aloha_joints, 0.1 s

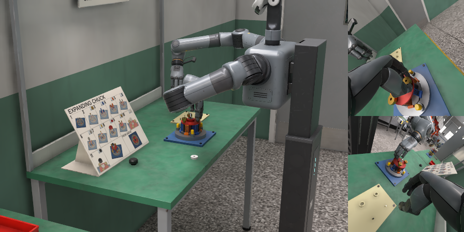R joints 81 58 -83 66 137 -81 -94, 609 -239 172, 0 0 -100, -35 94 0, 28, tips 17 25 123, 26 69 125, 6 70 124, -13 40 66. L joints 52 53 -74 131 52 -51 18, 405 -40 112, 0 0 -100, -27 96 0, 18, tips 17 -30 123, 25 -65 124, 6 -65 125, -13 -40 66. Torso joints 696. Base. Camera -498 1934 813, 44 -84 -31, -89 -46 0
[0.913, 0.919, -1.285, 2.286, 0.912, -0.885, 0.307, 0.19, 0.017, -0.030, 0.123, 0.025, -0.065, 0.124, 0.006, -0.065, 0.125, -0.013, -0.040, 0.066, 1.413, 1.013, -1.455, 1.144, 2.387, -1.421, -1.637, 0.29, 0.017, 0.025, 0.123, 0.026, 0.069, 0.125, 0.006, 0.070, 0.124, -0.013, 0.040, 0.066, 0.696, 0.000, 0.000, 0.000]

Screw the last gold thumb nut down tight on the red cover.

[0.913, 0.920, -1.285, 2.286, 0.913, -0.884, 0.305, 0.02, 0.019, -0.053, 0.115, 0.024, -0.053, 0.121, 0.006, -0.051, 0.120, -0.013, -0.040, 0.063, 1.414, 1.014, -1.456, 1.145, 2.387, -1.420, -1.636, 0.29, 0.018, 0.025, 0.123, 0.026, 0.069, 0.125, 0.006, 0.070, 0.125, -0.013, 0.040, 0.067, 0.696, 0.000, 0.000, 0.000]
